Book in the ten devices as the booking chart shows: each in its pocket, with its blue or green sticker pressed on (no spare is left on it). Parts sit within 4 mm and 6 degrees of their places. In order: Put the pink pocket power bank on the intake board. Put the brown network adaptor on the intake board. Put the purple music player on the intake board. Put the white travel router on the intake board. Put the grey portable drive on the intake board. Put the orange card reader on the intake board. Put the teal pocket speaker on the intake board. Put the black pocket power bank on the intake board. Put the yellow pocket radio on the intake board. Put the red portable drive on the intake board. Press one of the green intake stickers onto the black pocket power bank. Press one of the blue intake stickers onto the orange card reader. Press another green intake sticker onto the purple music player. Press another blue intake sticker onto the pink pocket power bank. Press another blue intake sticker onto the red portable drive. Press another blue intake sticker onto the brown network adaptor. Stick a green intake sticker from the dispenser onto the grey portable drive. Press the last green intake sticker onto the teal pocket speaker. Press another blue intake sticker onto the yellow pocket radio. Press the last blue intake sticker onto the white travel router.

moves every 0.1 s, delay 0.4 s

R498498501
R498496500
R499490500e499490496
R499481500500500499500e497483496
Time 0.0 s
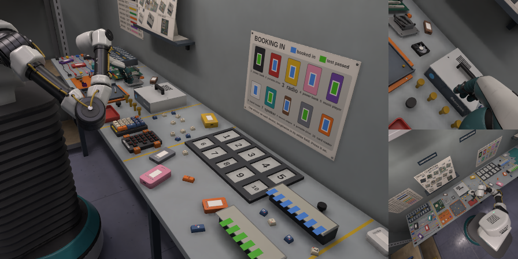C529 R418623568500600500569500572096t515488623i521606624m504606625r487607622l472604602e415618486

R498473501e495478498
R497470501e496476500
R498469501500500500500e497476501
R499472501e497477500
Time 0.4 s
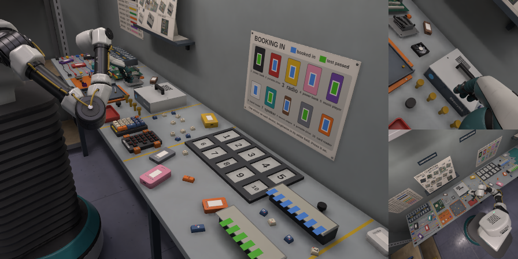C529 R418621568500600500569500572096t515488623i521606624m504606625r487607622l472604602e415617486

R499476501e496478498
R499477501e496478497
R499477501e496478497
R499477501e496478497
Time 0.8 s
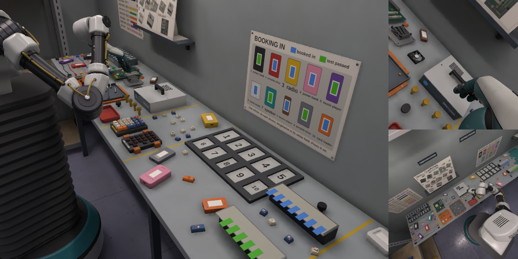C529 R418609568500600500569499572096t515488623i521606624m504606625r487607622l472604602e414609488

R498478501e496478497
R498478501e496478496
R499483501e494479494
R499490501e495485493
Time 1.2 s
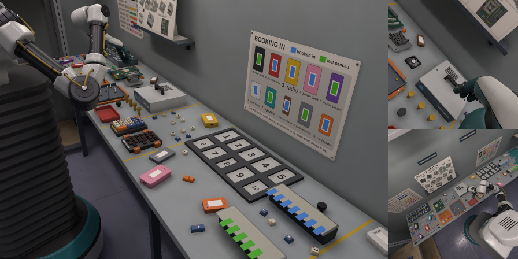C529 R418600568500600500569499572096t515488623i521606624m504606625r487607622l472604602e412600489

hold
hold
hold
hold
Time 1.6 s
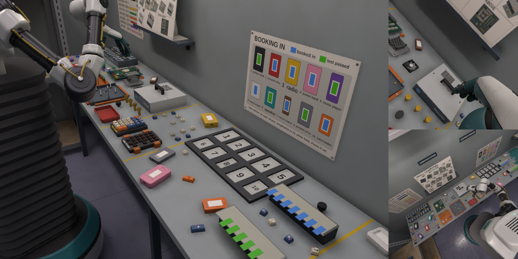C529 R418593568500600500569500572096t515488623i521606624m504606625r487607622l472604602e410593489

hold
hold
R498498501500500501500
R497499503501500502500
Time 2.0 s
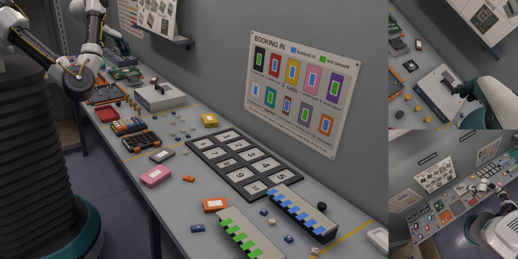C529 R418593568500600500569500572096t515488623i521606624m504606625r487607622l472604602e409592488

R495500505503501504500
R492500507504501506500
R489500509506501509500
R487499512508502511500
R485499513509503513500
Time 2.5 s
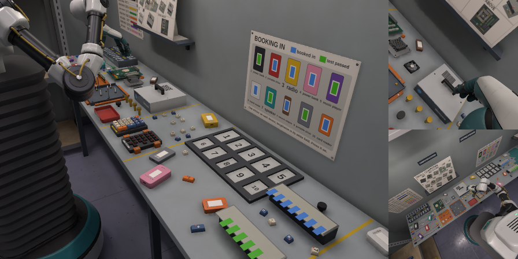C529 R417593569498600501569500572096t515488623i521606624m504606625r487607622l472604602e409592488

R483498515510503516500
R481497516511504520500
R478495517513505523500
R477492517513506525500
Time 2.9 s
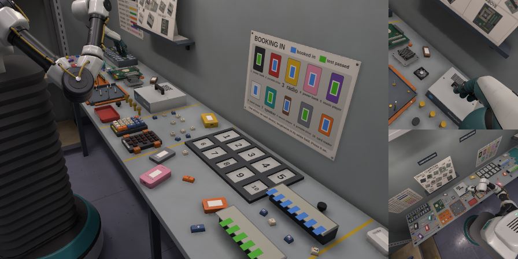C529 R413593573486598510571503571096t515488623i521606624m504606625r487607622l472604602e408593488

R476488516513506528500
R476485516513507531500
R477481514513507534500
R478477512512507537500
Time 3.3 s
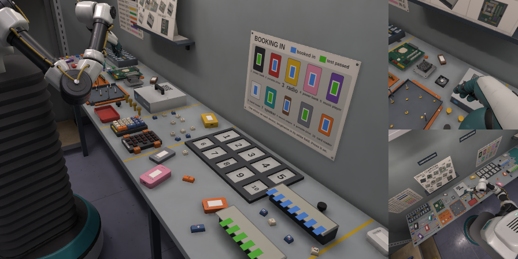C529 R404592579460588526573513568096t515488623i521606624m504606625r487607622l472604602e406595488

R481474509511507539500
R484471507510507540500
R489469504509507541500
R493466501508507543500
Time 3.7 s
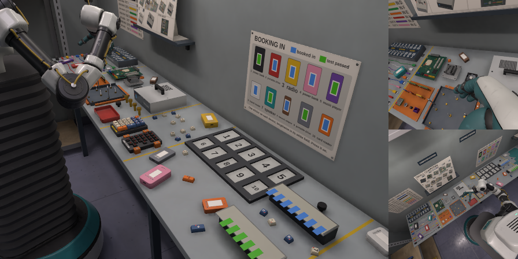C529 R394585586431558544569533565096t515488623i521606624m504606625r487607622l472604602e403598486

R499466497507506544500
R504466495506505545500
R510467494505504546500
R517470493503504547500
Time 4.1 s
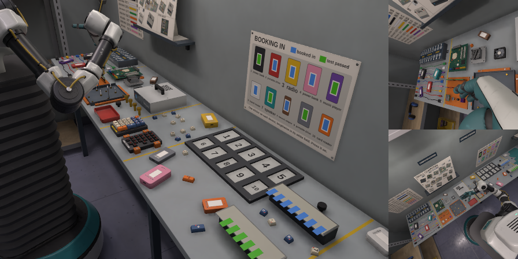C529 R388572588417507556549558565096t515488623i521606624m504606625r487607622l472604602e400600483

R524474492502504548500
R531479491502504550500
R537485490501504551500
R542494490500504552500
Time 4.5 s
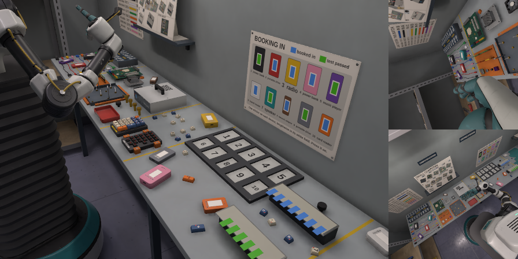C529 R391557586434455560511574567096t515488623i521606624m504606625r487607622l472604602e396601478

R546503491499503553500
R548512491499503554500
R549522491498504554500
R548532491497504554500
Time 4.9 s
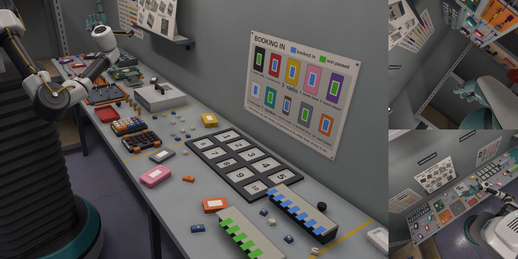C529 R407548582480425563465565567096t515488623i521606624m504606625r487607622l472604602e392601472

R545542490497504554500
R540550489497504554500
R535557489496505554500
R528561488496506554500
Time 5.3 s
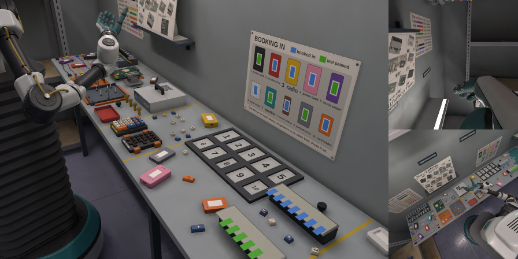C529 R429555578538435565432528568096t515488623i521606624m504606625r487607622l472604602e387600466

R521565488495506555500e494493488
R514567488494507555500
R507567488492508553500
R500558489491508549500
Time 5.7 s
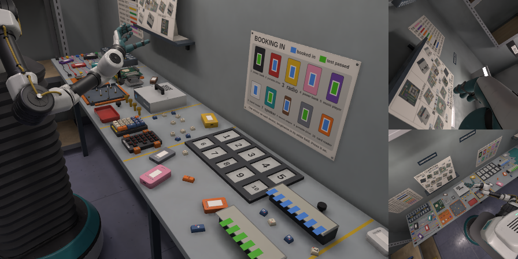C529 R446578573575483564433479572096t515488623i521606624m504606625r487607622l472604602e384598460

R495547490491508543500
R493536492490508537500
R493527492489508531500
R493520492489508527500
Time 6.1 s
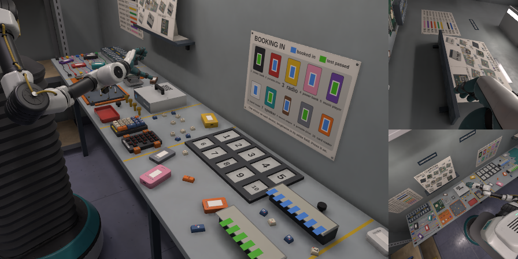C529 R451607567570546555469449580096t515488623i521606624m504606625r487607622l472604602e382595456

R493514492489508523500
R493510492489508520500
R494507491489507517500
R495504491490507515500
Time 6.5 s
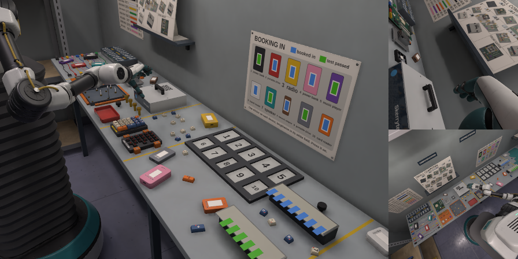C529 R448623563543581540503454589096t515488623i521606624m504606625r487607622l472604602e385592455

R495502491491507513500
R495501492491507511500
R496500492492506510500
R496499493493506509500
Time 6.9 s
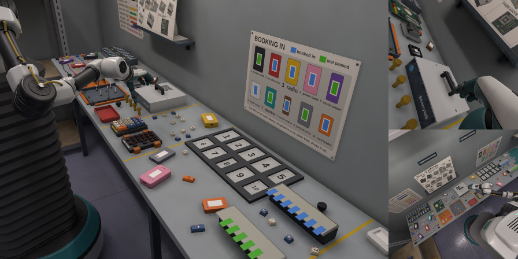C529 R445628558523595523523471593096t515488623i521606624m504606625r487607622l472604602e389589455

R497499493493505507500
R497499494494505506500
R497498495495504505500
R497498496496503503500
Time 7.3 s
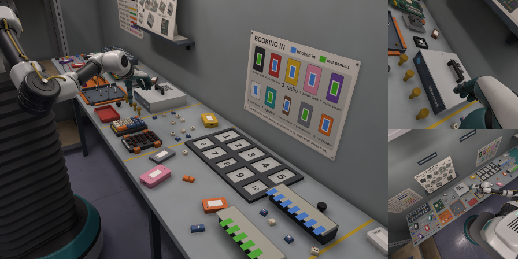C529 R443629554509599511535487593096t515488623i521606624m504606625r487607622l472604602e392587456

R498498498497502502500
R499498499498502502500
R499498500
hold
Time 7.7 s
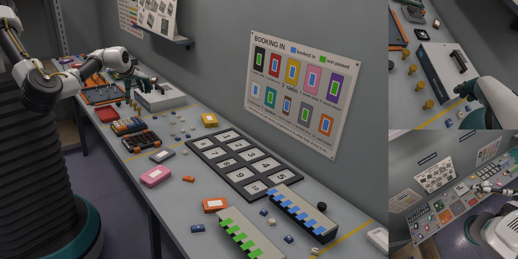C529 R442629551502600502542497591096t515488623i521606624m504606625r487607622l472604602e394585456

hold
hold
hold
hold
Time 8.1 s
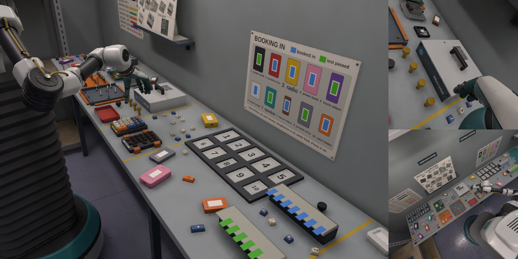C529 R441629550500600500544500590096t515488623i521606624m504606625r487607622l472604602e395584456

R499498502
R499498503
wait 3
B500499499
R499499501 B499495497
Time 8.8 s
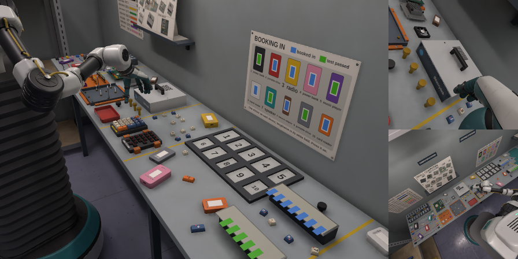C529 R441629550500600500544500590096t515488623i521606624m504606625r487607622l472604602e395584457

B497489494
B495483491
B494477489
B493472486
B491468484
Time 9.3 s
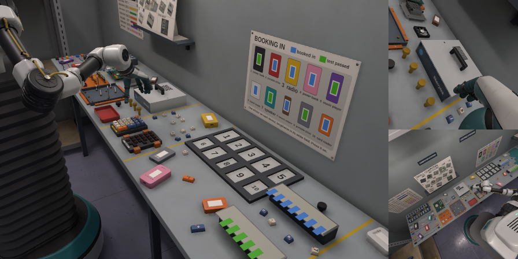C529 R441628550500600500544500590096t515488623i521606624m504606625r487607622l472604602e395585456

B490465481
B490462480
B489460479
B488458478
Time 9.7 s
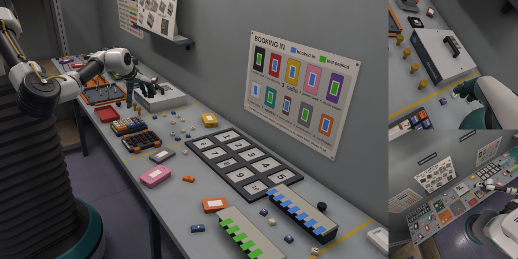C529 R447629537500600500547500588096t515488623i521606624m504606625r487607622l472604602e397584445

B488457478
B488458478
B488458478
B489461479
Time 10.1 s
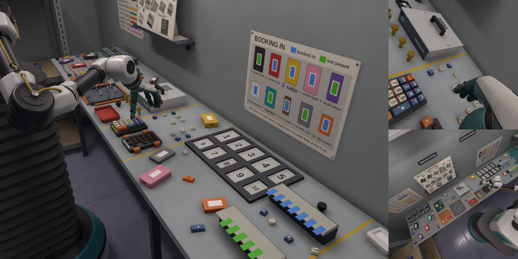C529 R455629514500600500552500585096t515488623i521606624m504606625r487607622l472604602e400585425

B490463481
B491467483
B492470484
B494475486
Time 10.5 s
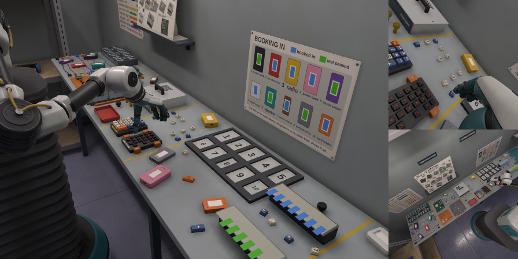C529 R463629487500600500558500582096t515488623i521606624m504606625r487607622l472604602e402585402

B495480489
B496485493
B498491496
hold
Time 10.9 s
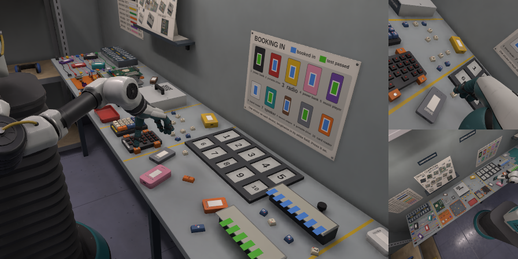C529 R468629466500600500562500578096t515488623i521606624m504606625r487607622l472604602e402585385

hold
hold
hold
hold
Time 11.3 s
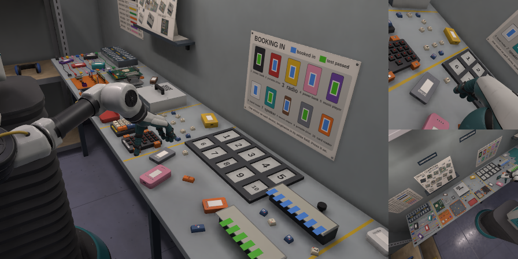C529 R470628455500600501564500577096t515488623i521606624m504606625r487607622l472604602e402585376

hold
hold
hold
hold
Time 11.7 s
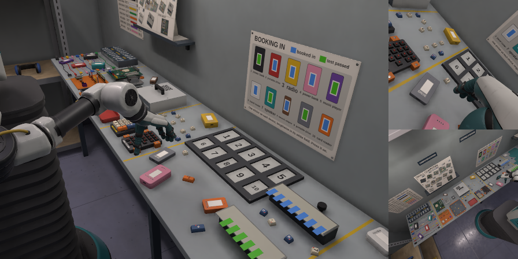C529 R470628456500600500564500577096t515488623i521606624m504606625r487607622l472604602e402585376

hold
Rr500498500
R500499501i501500500m501500500r500475500l501490505
Ri502500500m502500500r501445484l504460505
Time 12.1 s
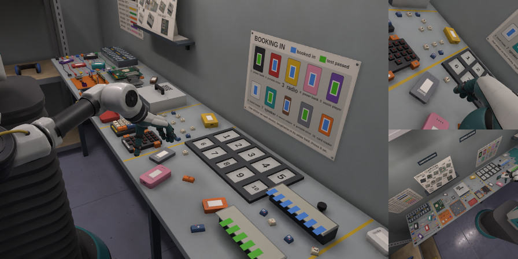C529 R470629456500600500564500577096t515488623i521606624m504606625r487607622l472604602e402585376

Ri502500500r502441459l507438483
Rr502462446l506448457
Rr502487462l503476456
Rl500497473
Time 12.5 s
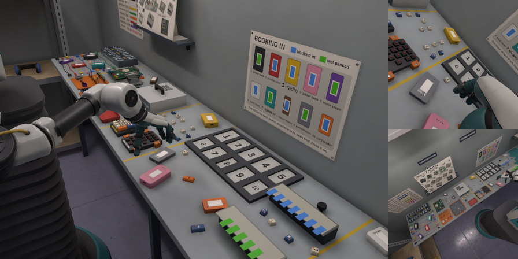C529 R470629456500600500564500577096t515488623i522605624m504606625r487591622l472598605e402585376

Rr500500496l500500493
R500502500l501500498
R502512495l501500498
R503523490500501500500l501500498
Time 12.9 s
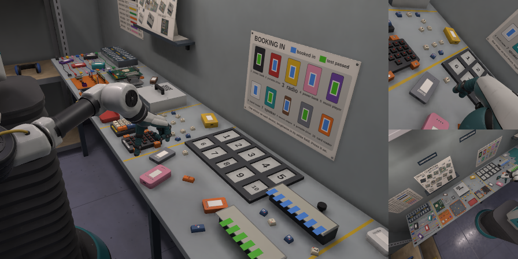C529 R470629456500600500564500577096t515488623i523606624m506606625r490540569l479538566e402585376

R504532489l500500499
R503535491500501500500l500501499
R502535496
R500532499
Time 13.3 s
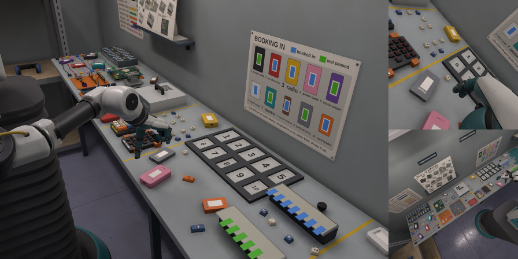C529 R470632454500600500564500577096t515488623i523606624m506606625r490540566l479538561e402585376

R500526501
R499518501
R500508501
R500502501
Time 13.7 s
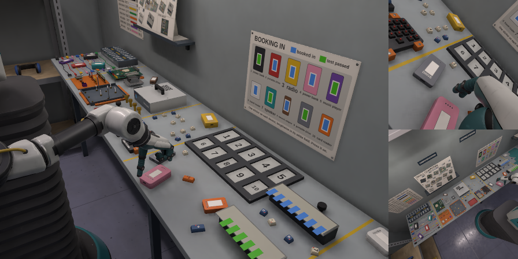C529 R472646451499600501565500576096t515488623i523606624m506606625r490540566l479539559e395594381

hold
hold
hold
hold
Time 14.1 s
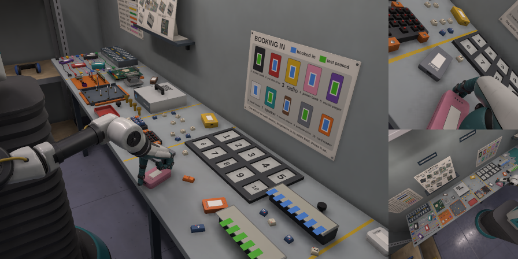C529 R472652451500600500565500576096t515488623i523606624m506606625r490540566l479539559e391602386

hold
R499498500
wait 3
Rt500505501i501492501m500495500
hold
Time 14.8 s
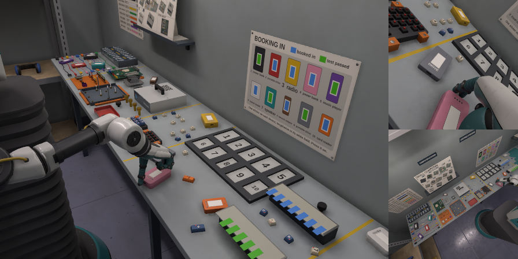C529 R472652451500600500565500576096t515488623i523606624m506606625r490540566l479539559e391602386

Ri500493501m500495500
Rt500503501i500501500m500495500
Rt500502501m500495500
Rm500495500
Rt500512502i499494501r500500499
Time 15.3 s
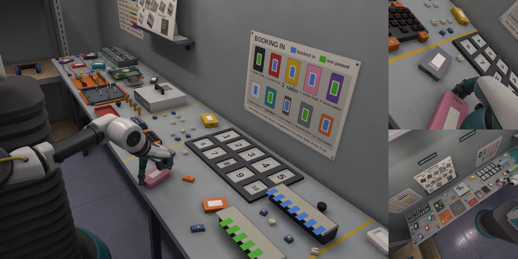C529 R472652451500600500565500576094t515492624i524599625m506602625r490540566l479539559e391601386

Rt501531502i499484502m500487500r500500497l500500498
Rt502548499i499476502m500478499
Rt502550497i499475502m500475498r500500497l501500497
R500496501i498474501m500474498r500500497
R500484501i498474501l501501498
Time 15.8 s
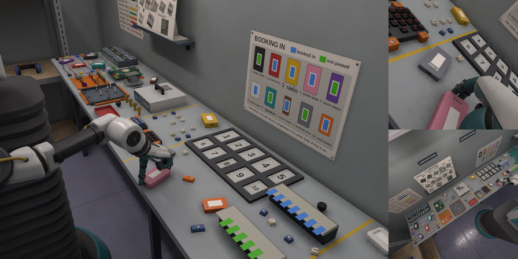C529 R472652451500600500565500576092t515492624i524600625m506599625r490540566l479539559e391601386

R501471501500501500500r500500497l500500498
R506460499500502500500l500500498
R514459495500505500500r500501497l500500498
R529470490500509500500
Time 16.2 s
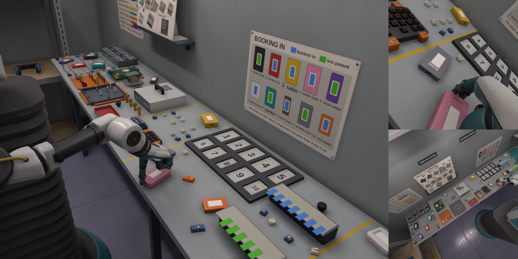C529 R472652451500600500565500576088t515496625i524599625m506599625r490540562l479539556e392601386

R541482485500513500500r500501497l500501498
R548492482500515500500
R550496481499516500500
R551499481499516500500t501549496r500501499l500501499
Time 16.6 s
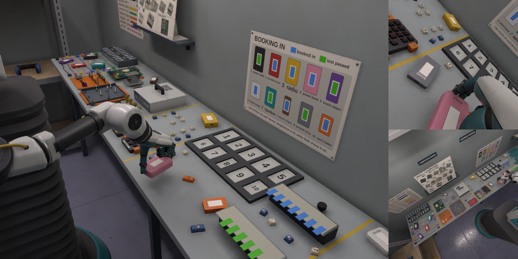C529 R474639450500600500567500574088t515495625i524598625m506598625r490540560l479540554e399589378

R551499481499516499500
R551498480499516499500
R550498480500516499500r500502499
R550498480500516499500
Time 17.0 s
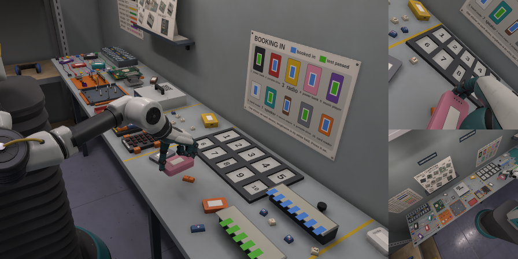C529 R492635443499600500580500560088t515495625i524598625m506598625r490541557l478541552e406592384

R548498481499516499500
R542498484499514499500
R532498488499511499500
R517497494
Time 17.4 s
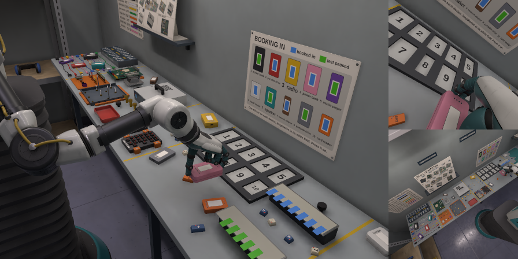C529 R513635435499600501591501541088t515495625i524598625m506598625r490542556l478542551e416597400

R505497498
hold
hold
hold
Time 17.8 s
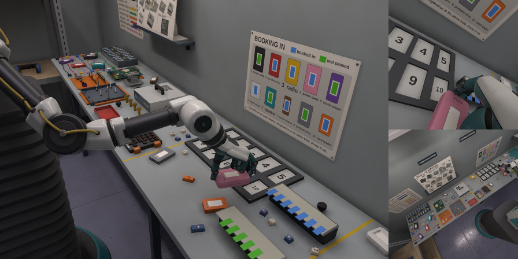C529 R530635429499600501597501522088t514495625i524598625m506598625r490543556l478542551e427594415

hold
hold
R497497500
hold
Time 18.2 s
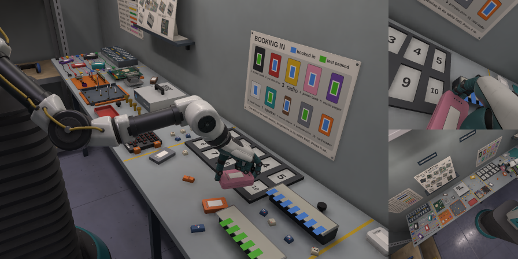C529 R532635428500600500598500521088t514495625i524598626m506598625r490543556l478542551e428594416

hold
Rt503549497
hold
hold
B500497504
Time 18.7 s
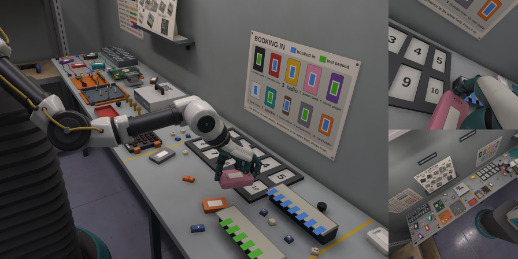C529 R532635428500600500598500521088t514495625i524598625m506598625r490543556l478542551e428594416

B501488516
B503477531
B505466544
B507459552
B508455558
B508455560
